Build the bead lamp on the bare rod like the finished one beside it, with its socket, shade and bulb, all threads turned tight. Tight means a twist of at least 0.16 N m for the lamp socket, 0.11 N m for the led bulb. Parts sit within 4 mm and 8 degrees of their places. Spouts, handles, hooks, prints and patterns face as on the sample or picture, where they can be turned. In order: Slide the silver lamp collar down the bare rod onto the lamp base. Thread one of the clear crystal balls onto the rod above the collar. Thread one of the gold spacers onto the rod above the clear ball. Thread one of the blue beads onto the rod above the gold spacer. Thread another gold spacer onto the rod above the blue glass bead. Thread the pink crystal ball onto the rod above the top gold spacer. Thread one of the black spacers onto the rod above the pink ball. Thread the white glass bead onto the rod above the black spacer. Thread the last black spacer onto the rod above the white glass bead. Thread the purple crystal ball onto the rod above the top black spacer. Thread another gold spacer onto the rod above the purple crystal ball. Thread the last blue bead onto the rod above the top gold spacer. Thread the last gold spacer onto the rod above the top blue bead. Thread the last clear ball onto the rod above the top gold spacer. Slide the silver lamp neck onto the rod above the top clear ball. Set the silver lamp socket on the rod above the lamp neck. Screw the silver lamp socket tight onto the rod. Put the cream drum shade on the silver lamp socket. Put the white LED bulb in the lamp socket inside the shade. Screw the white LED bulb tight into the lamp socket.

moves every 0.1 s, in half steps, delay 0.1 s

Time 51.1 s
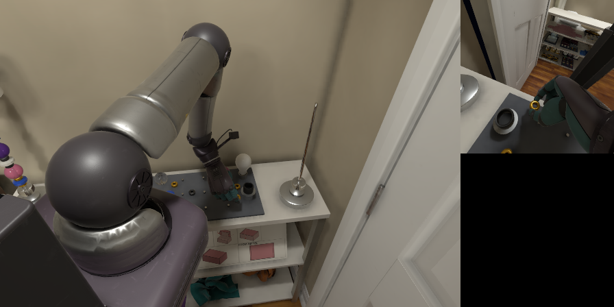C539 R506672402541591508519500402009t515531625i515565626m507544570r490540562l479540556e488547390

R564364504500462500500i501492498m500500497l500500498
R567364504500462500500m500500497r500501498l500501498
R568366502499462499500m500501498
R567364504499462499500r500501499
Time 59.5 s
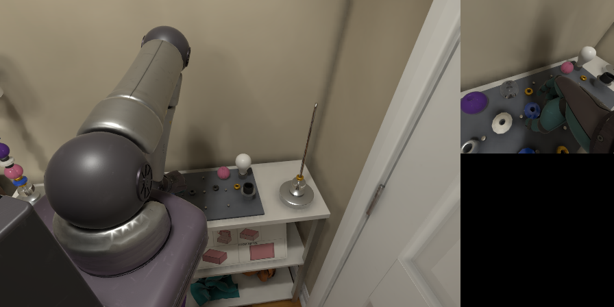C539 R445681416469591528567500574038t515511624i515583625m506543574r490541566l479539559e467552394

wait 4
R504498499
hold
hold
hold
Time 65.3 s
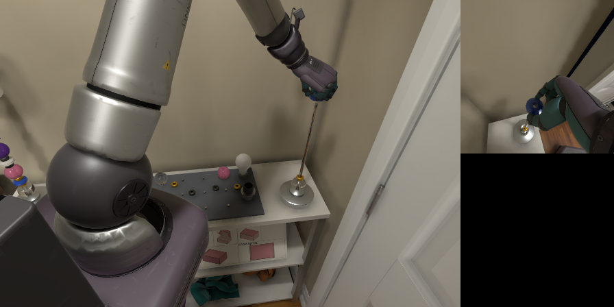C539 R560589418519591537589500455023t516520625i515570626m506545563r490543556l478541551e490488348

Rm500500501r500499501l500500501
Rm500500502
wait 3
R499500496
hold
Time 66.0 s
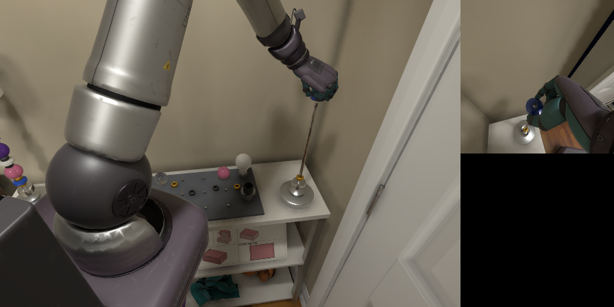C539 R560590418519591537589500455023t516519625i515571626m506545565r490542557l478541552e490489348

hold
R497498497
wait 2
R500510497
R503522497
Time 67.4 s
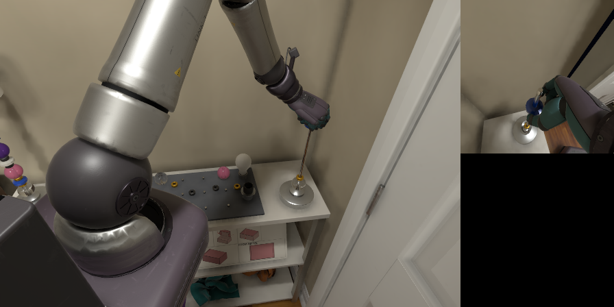C539 R560615418519591537589500455023t516520625i515571626m506545565r490542557l478541552e494499360

R499640496t501513498i502487497l501500499
R497640497t500514497i502485497m500500499
R497640497t500515497
R497638497
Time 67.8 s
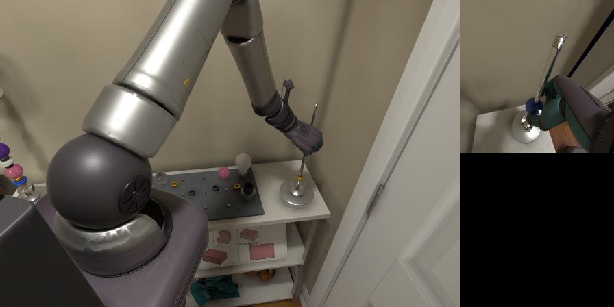C539 R560640417519591537589500455022t516520624i515571626m506545563r490543556l479541551e498518375

R499626499i502484496
R499610499e505598541
R499584499e505580530
R500560500e500556520
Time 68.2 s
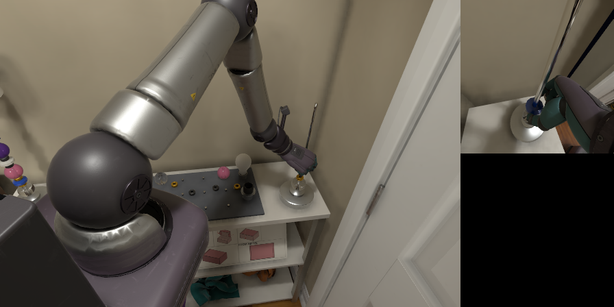C539 R560657418519591537589500455022t516520624i515571626m506545563r490543556l479541551e499530380

R500534500
hold
Rt499510498i501489497
Rt499506499i501493499
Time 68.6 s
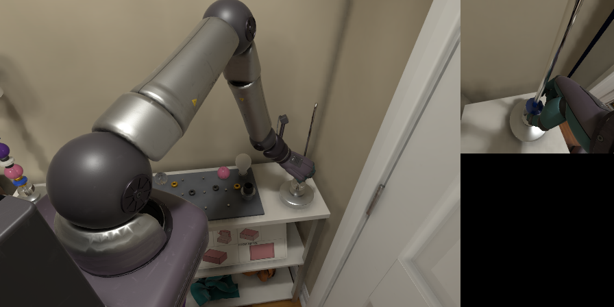C539 R560663418519591538589500455022t516520624i515571626m506545563r490543556l479541551e499537383

Rm500500501l500500501
Rt500507499r500499501
Rt500503499i500496499
Rt501500500i499500500m500500499r500500499l500500499
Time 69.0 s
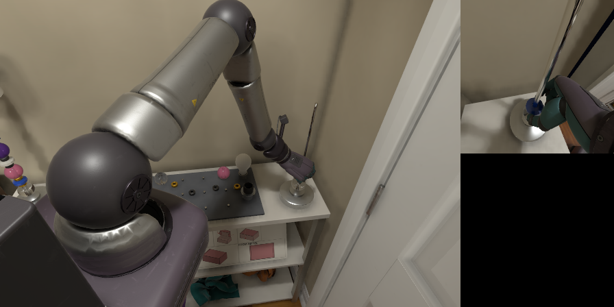C539 R560663418519591538589500455024t515519624i515571626m506545564r490542557l478541552e499538383

R494496486t500498500i500502500m500500499r500501499
R483490466500498500500t500496500i500504500
R458486442500496500500t500491500i501510500m500499503r500499502l500500501
R429486427500492500500t500494500i500508500m500500506r500497504l501497503
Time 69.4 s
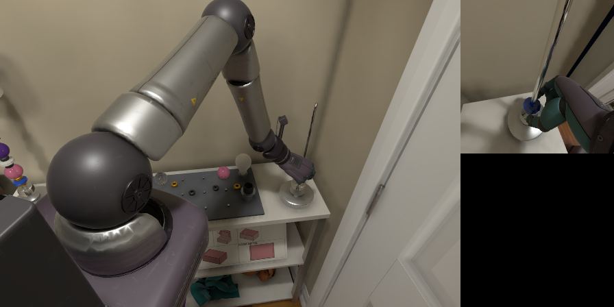C539 R559663415519591538589500455028t515516624i515575626m506545563r490543556l478541551e499537383

R399494429501488501500t500497500m500499507r500498506l501498505
R375506445501482501500m500500506l500499503
R362516460500476500500m500500505r500500503l500500502
R355522470500474500500m500500503r500500502l500500502
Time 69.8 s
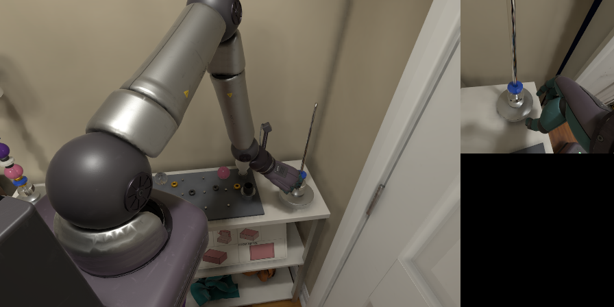C539 R543662405516591539592500461036t515512624i515582626m506544571r490541562l478539555e493531384

R353524473500472500500m500500502r500500502
R351524474501472501500r500500502l501500502
R351524474501472501500r500500502
R351524474500472500500l500500502
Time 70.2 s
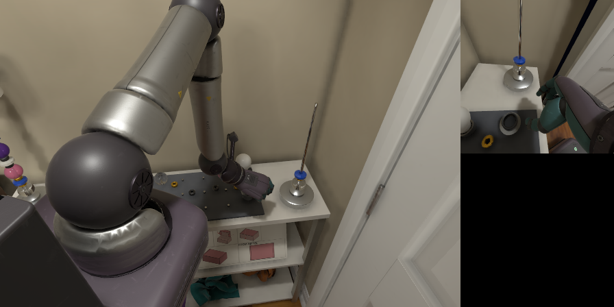C539 R517667401509591541597500478036t515512624i515582626m506544574r490541565l479539558e483534388

R353524476500472500500
R353524476500472500500
R354524474501472501500
R353524473500474500500
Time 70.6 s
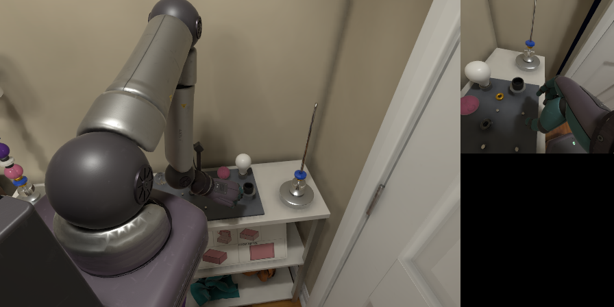C539 R496670398504591542600500491036t515512624i515582626m506544574r490541566l478539559e474538391

R354524474500474500500
R354526474500474500500
R358530473500476500500
R364534476501480501500
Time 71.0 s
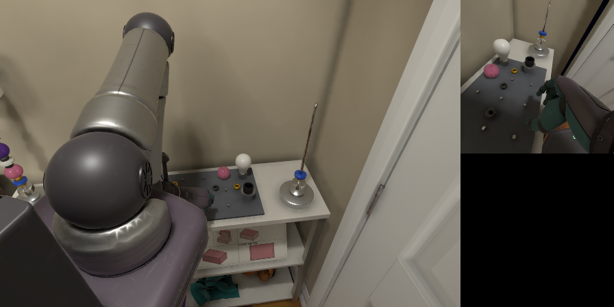C539 R472674394498591542600499506036t515512624i515582626m506544574r490541566l478539559e459545394

R382536480
R409532484500492503500
R439524488
hold
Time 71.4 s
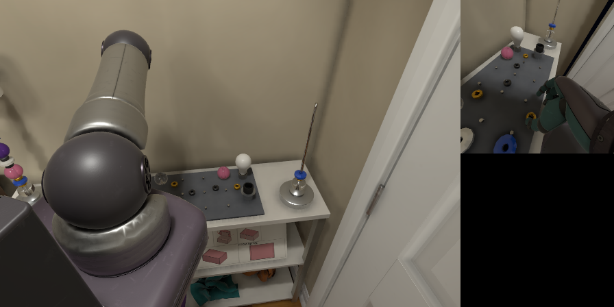C539 R453680391495590542599500513036t515512624i515582626m506544574r490541566l478539559e446554393

R489504494500500500500
R497500497
hold
hold
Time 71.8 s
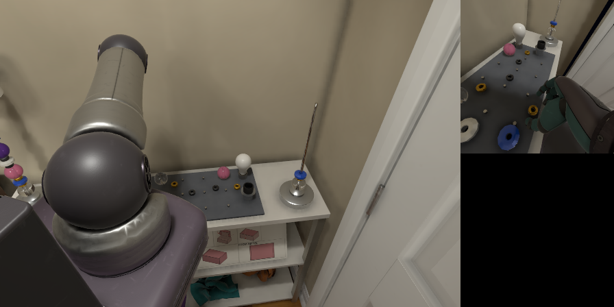C539 R451681390494591542599500513036t515512624i515582626m506544574r490541566l478539559e443556393

hold
hold
hold
R504498499
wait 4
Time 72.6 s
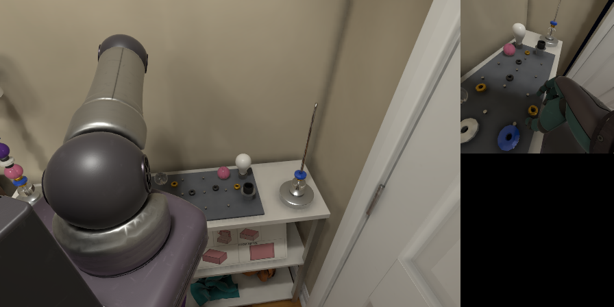C539 R451681391494591542599500513036t515512624i515582626m506544574r490541566l478539559e444555393

R501506499t499510500i500495500
R501514499
R501522499t500504500i500495500
R500526497t500503500i500494500
R500526497t501503499i501494499
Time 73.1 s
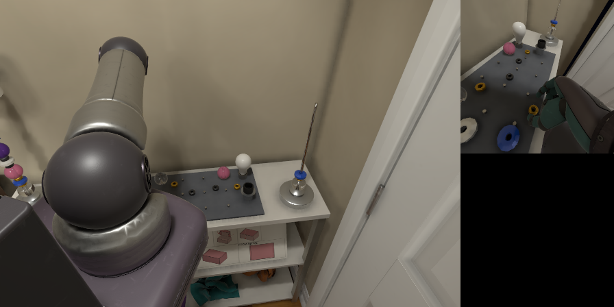C539 R451682391494591542599500513026t515520624i515577626m506544574r490541566l478539559e443557393

R501524499t500502500i500497500
R501520499t500503499i500495499
R501514499t500498500i499500500
Rt500499500i500501500
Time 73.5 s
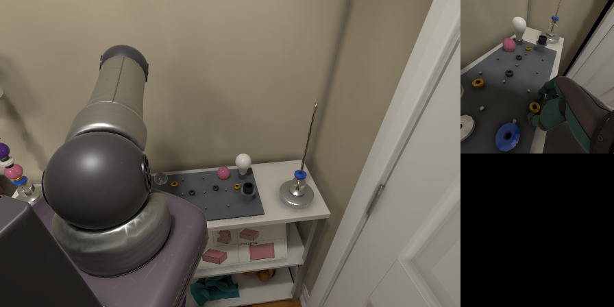C539 R451687391494591542599500513020t515522624i515571625m506544574r490541566l478539559e443561393

hold
hold
R501502499500498500500t500504500i500496500
hold
Ri500495500
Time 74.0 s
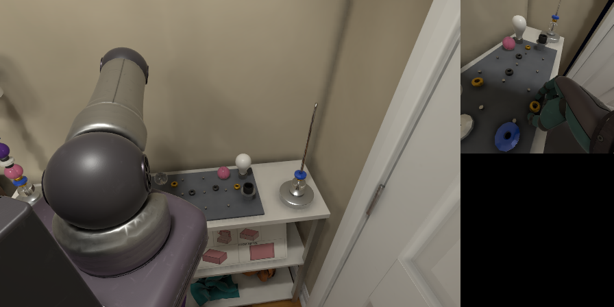C539 R451687391494591542599500513021t515522624i515571625m506544574r490541566l478539559e443562393

R500502497500498500500t500503500i500495500
Rt500503501i500495500
Ri500494500
Rt499504500i500493499
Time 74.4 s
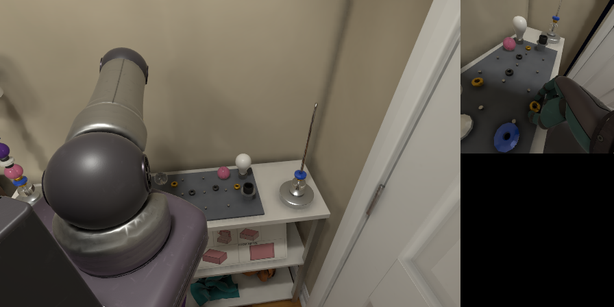C539 R451687391494591542599499514015t516526624i515568626m506544574r490541566l478539559e443562393

R500498500t499505500i500493500
R501478499t499503499i500496499
R504452499500502500500t500509497i501491497m500500498r500500499l501500499
R516416501500504500500t501514496i502487495m500500497r500500497l501500497
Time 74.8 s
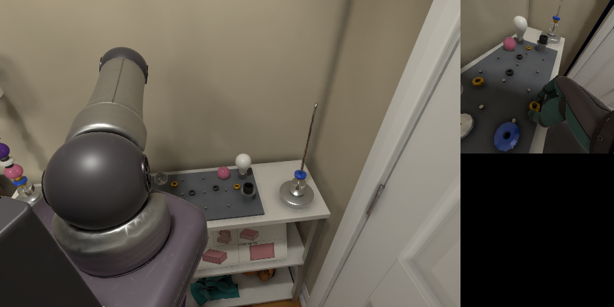C539 R451687391494591542599500514011t515528625i515564626m506544574r490541566l478539559e443562393

R533390504500508500500t501509498i501492498m500500497
R558382509500512500500t501507499i501494499m500500497r500500497l501500497
R578384512500514500500m500500497r500500497
R595390515500518500500i501493498m500500497l500500498
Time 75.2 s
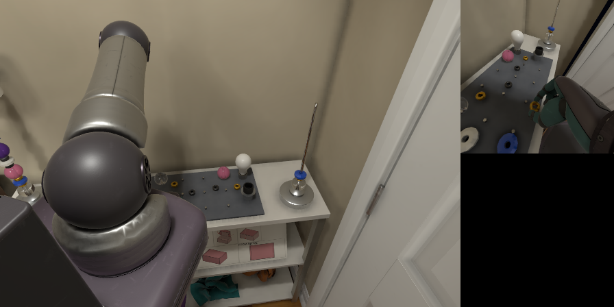C539 R455672391495591542599500511010t515528624i515563626m506544571r491540563l479539556e448546393

R602394516500518500500m500500497r499500497l500501498
R605396516500520500500m500500497r499501498
R605398516500518500500t501507498i501494498l500501499
R606398515501520499500m500500498r500501499l500501499
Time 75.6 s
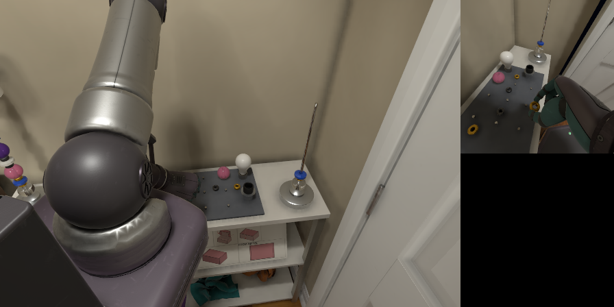C539 R470655394499591542600500501011t515528625i515563626m507544567r490541559l479540554e460526388

R608398516501520499500
R606398517501520499500
R606398517500518500500
R606398517500518500500
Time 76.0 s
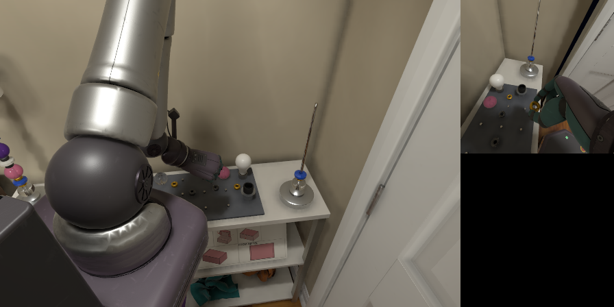C539 R487639397504591542600500491010t516528624i515564625m507544565r490541558l479541553e471507376

R606398517500518500500
R606398517500520500500
R606396517501520499500
R606396517501520499500
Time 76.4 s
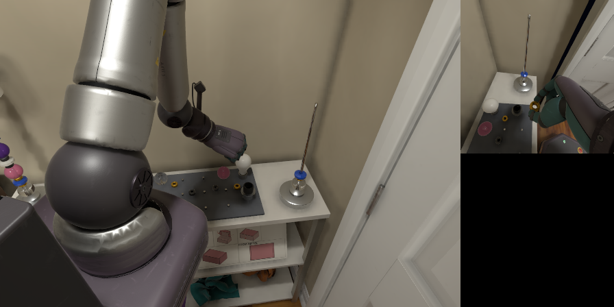C539 R506621401509591541598500479010t516528624i515564625m507544565r490541558l479541553e476490357

R606396517501518499500
R606398517500518500500
R606398517500518500500
R606398517500518500500
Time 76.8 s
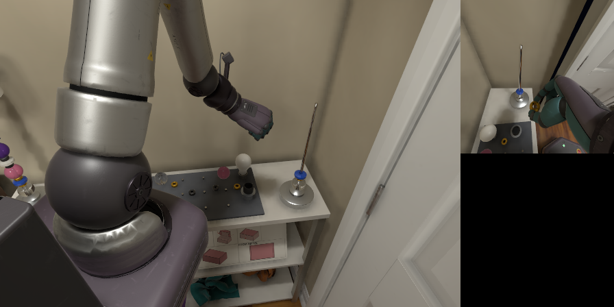C539 R521607404513591540595500470010t516528624i515564625m507544565r490541558l479541553e477484347

R606400517500518500500
R611410524500518500500
R616428533500518500500
R616460544500514500500
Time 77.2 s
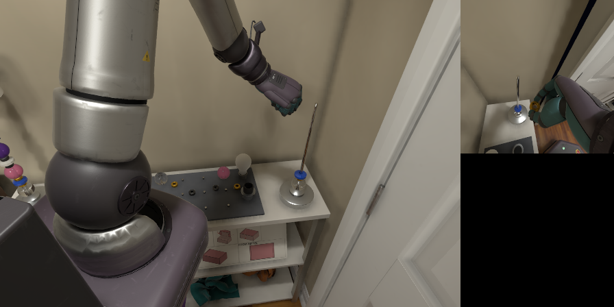C539 R541590408517591539591500459010t516528624i515564625m507544565r490541558l479541553e481482340

R608490553
R587512549501506499500i501493498r500501499
R561520538501502499500t502507498
R536516521t502509498i501491498
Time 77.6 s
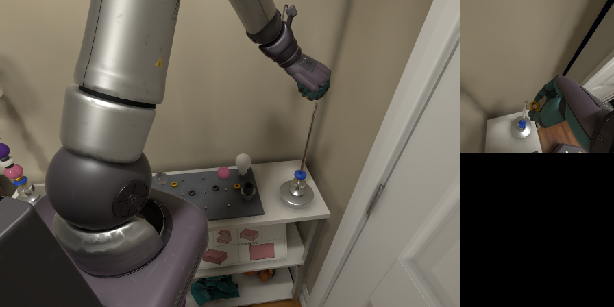C539 R557588416519591537589500454010t516528624i515564625m507544565r490542558l479541553e489488347

Rt501507498i501493498m500501499r500501499l500500499
Rt500506499r500500499
hold
Rm500500501r500500501l500500501
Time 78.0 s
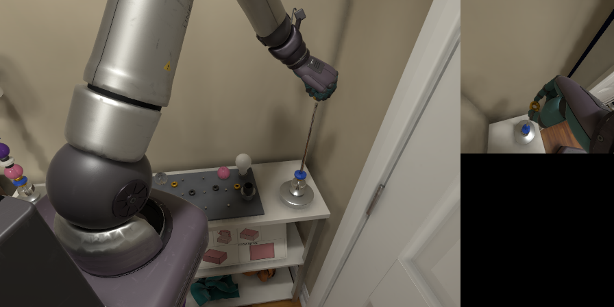C539 R561589418519591538589500454011t517528624i515563625m507545564r490543557l478541552e491489348

Rt500507498i500494499
hold
hold
R497500497
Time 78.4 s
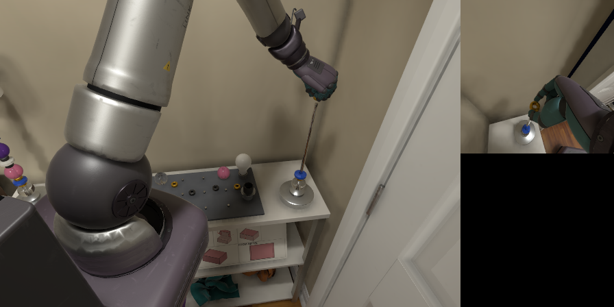C539 R561589418520591538589500454011t516529624i515564626m507545565r490543558l478541553e491489348

hold
hold
hold
R499510499
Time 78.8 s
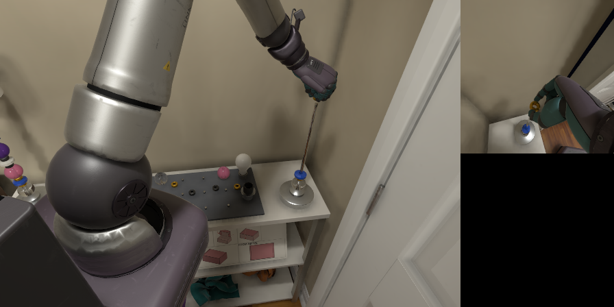C539 R560590418520591538589500454011t516529624i515564626m507545565r490543558l478541553e490489348

R499524499
R499544499
R499562496
R499588496
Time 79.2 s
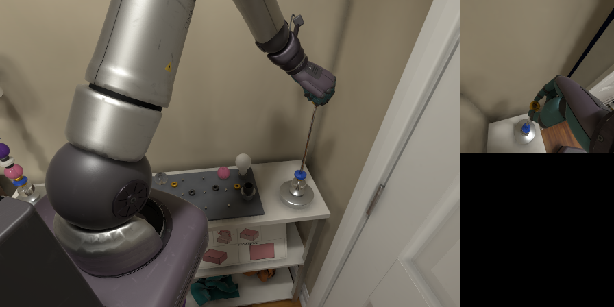C539 R560594418520591538589500454011t516529624i515564626m507545565r490543558l478541553e491490350

R496616496
R496636496i501492498
R496646496t500508498i501490497m500500499r500500499l501500499
R497652494t500509498i502489497
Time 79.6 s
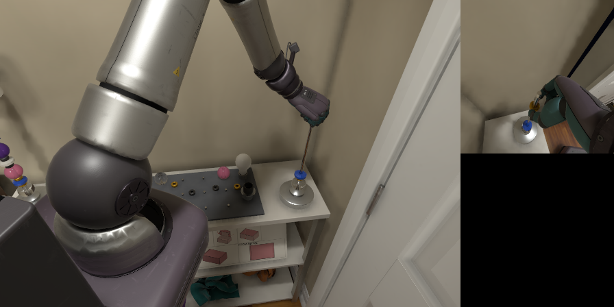C539 R560612418520591538589500454010t516529624i515564626m507545565r490543558l478541553e494497358

R496654496t500511497i502487496m500500498r500500498l500501499
R499654496t500512497i502486496l500501499e512610582
R497652497t500513497i502485495e511616575
R497642497r499501499e509614565
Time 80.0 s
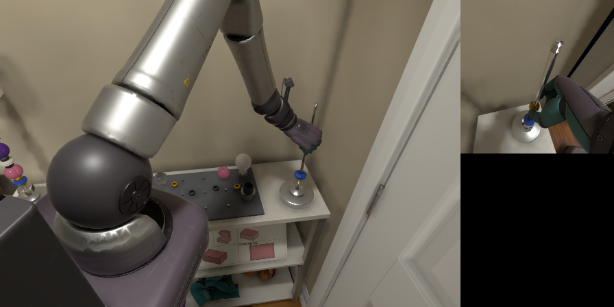C539 R560636418520591538589500454010t516529624i515564626m507545563r490543556l478542551e497512371

R497628497e509606551
R499600499e507584535
R500572500e507566524
R500540500e504538513
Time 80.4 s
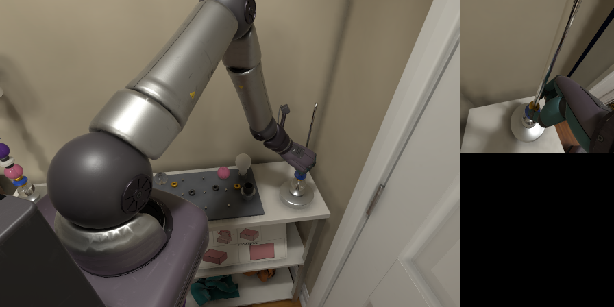C539 R560657418520591538589500454010t516529624i515563625m507545563r490543556l478542551e499532381

Re501520507
Rt501511497i502488496
Rt500507498i501492498
Rt500505499i501493499m500500501r500500501
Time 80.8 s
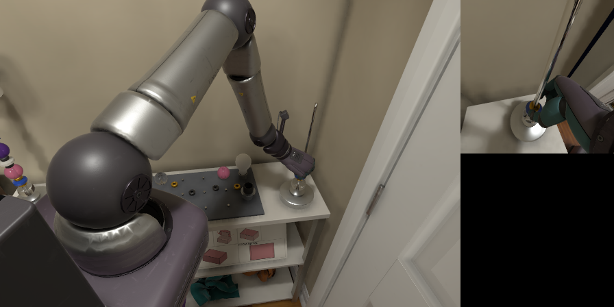C539 R560659418520591538589500454010t516529624i515563625m507545563r490543556l478542551e499534382

Rr500499501l500499501
Rt500503499i500496499
Rt500501500i500500499m500500499r500500499l500501500
R493496487500498500500t500498500i500502499r500501499l500501499
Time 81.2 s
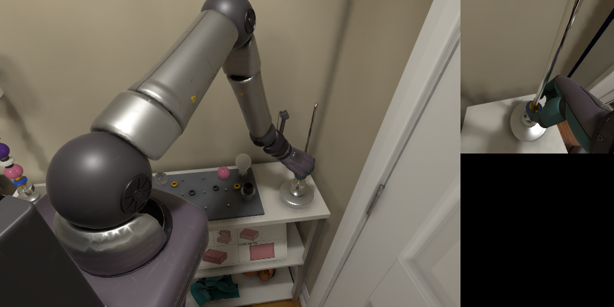C539 R560659418520591538589500454011t516528624i515564626m507545563r490542557l478542552e499534382

R483490469t500496500i500504500
R460482458501498501500t500490500i500510500m500500502r500499502l501499502
R432474461501498504500t500481500i500520500m500499507r500500504
R405472482503498506500m500498508r500499504l501498505
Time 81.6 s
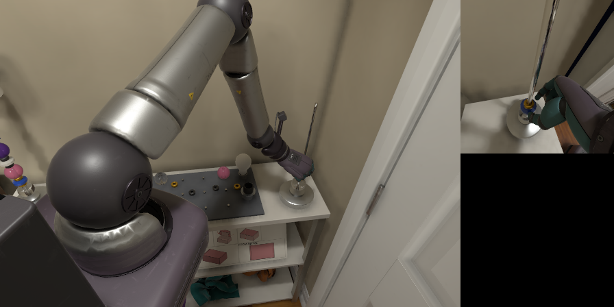C539 R555657413519591538589501455028t515518625i515576626m507544566r490542558l478541553e496530382

R387474515503496508500m499499507l500499502
R379478544503496508500m499500505r500497504l501498503
R375482559504496510500r500498504l501498503
R378484565504496510500r500499505
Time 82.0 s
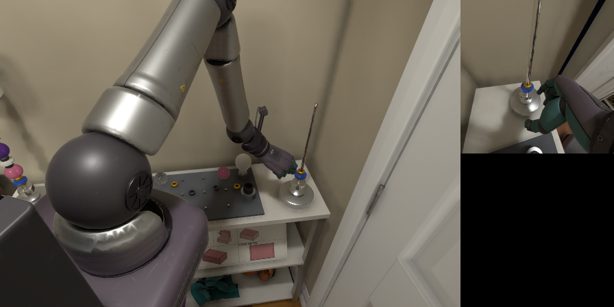C539 R537654418514590540590505457042t516508624i515586625m506543573r490540563l479539557e488524382

R376484566504496510500r500500502l500500502
R376482566504496510500r500500502
R376484566504494510500l500501501
R376486566504494510500
